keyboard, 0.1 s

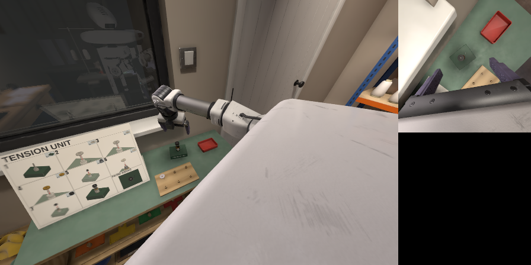R -114 409 529, 6 94 34, 98 0 -19, 110. Base. Camera 609, 0 62 78, 100 0 0

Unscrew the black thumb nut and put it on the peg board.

> a2 f10 w3 x40
